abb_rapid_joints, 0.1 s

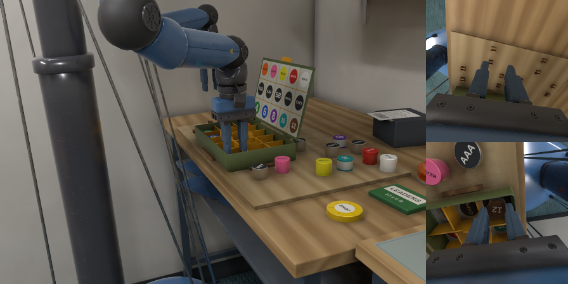R joints -40 -23 103 0 -81 -51, 236 -87 61, 0 0 -100, -100 -1 0, 29. L joints 25 -16 112 0 -96 -112, 309 324 135, 0 0 -100, 100 6 0, 29. Torso joints 837. Base. Camera -80 -958 376, 27 91 -31, 95 -31 -6
T_ROB_R: MoveAbsJ [-39.7,-22.7,103.5,-0.1,-80.6,-50.7], vmax, fine, tool0;
T_ROB_R: g_MoveTo 29.4;
T_ROB_L: MoveAbsJ [25.5,-16.3,112.4,0.0,-96.1,-112.0], vmax, fine, tool0;
T_ROB_L: g_MoveTo 29.4;
Set_torso [836.6];
Set_base [0.0,0.0,0.0];

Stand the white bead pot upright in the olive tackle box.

T_ROB_R: MoveAbsJ [-38.4,-23.3,107.6,-0.1,-84.2,-52.1], vmax, fine, tool0;
Set_base [0.0,0.1,0.0];
